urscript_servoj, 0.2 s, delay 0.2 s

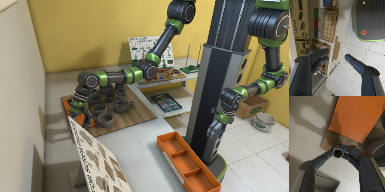R joints 4 35 67 11 -63 163, 737 -248 860, 0 0 -100, -98 -20 0, 18, tips 0 -17 145, 12 18 146, -12 18 146. L joints -15 -45 135 0 -103 1, 218 183 779, 44 -11 -89, -86 22 -46, 40, tips 0 29 145, 12 -28 147, -12 -28 147. Torso joints 597. Base. Camera 1026 439 1450, -62 -60 -51, -71 70 4
servoj([0.0703, 0.6083, 1.1656, 0.1969, -1.1025, 2.8389]) # right
rq_move(218) # right
set_thumb([0.000, -0.017, 0.145]) # right
set_index([0.012, 0.018, 0.146]) # right
set_middle([-0.012, 0.018, 0.146]) # right
servoj([-0.2697, -0.7886, 2.3596, 0.0041, -1.7951, 0.0162]) # left
rq_move(175) # left
set_thumb([0.000, 0.029, 0.145]) # left
set_index([0.012, -0.028, 0.147]) # left
set_middle([-0.012, -0.028, 0.147]) # left
set_torso([0.597])
set_base([0.000, 0.000, 0.0000])

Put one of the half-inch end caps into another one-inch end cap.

servoj([0.0696, 0.6068, 1.1576, 0.1972, -1.0913, 2.8367]) # right
rq_move(207) # right
set_thumb([0.000, -0.021, 0.145]) # right
set_index([0.012, 0.021, 0.146]) # right
set_middle([-0.012, 0.021, 0.147]) # right
set_base([0.000, 0.000, -0.0001])
